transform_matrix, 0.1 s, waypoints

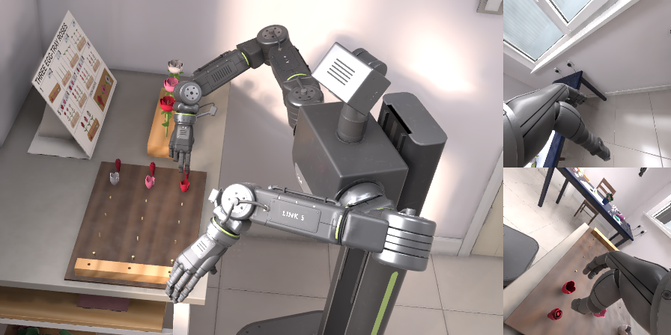R 345 -355 100, 0 0 -100, 34 94 0, 46, tips 12 10 105, 20 68 105, 5 68 105, -8 34 56, -18 33 50. L 484 272 352, 0 0 -100, -94 -34 0, 81, tips 13 10 103, 18 -89 104, 3 -90 105, -11 -90 102, -24 -88 86. Base. Camera 726 1116 1402, -28 -71 -65, -95 29 10
right matrix: -0.939 0.343 -0.004 0.345 0.343 0.939 0.001 -0.355 0.004 -0.001 -1.000 0.100; gripper: 0.046; thumb: 0.012 0.010 0.105; index: 0.020 0.068 0.105; middle: 0.005 0.068 0.105; ring: -0.008 0.034 0.056; little: -0.018 0.033 0.050
left matrix: 0.338 -0.941 -0.002 0.484 -0.941 -0.338 0.000 0.272 -0.001 0.002 -1.000 0.352; gripper: 0.081; thumb: 0.013 0.010 0.103; index: 0.018 -0.089 0.104; middle: 0.003 -0.090 0.105; ring: -0.011 -0.090 0.102; little: -0.024 -0.088 0.086
base: 0.000 0.000 0.000

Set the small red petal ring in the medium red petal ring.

right matrix: -0.971 0.239 -0.005 0.347 0.239 0.971 0.001 -0.340 0.005 -0.001 -1.000 0.087; gripper: 0.045; middle: 0.005 0.069 0.105; ring: -0.008 0.034 0.055
left matrix: 0.336 -0.942 -0.003 0.483 -0.942 -0.336 -0.002 0.272 0.001 0.003 -1.000 0.353
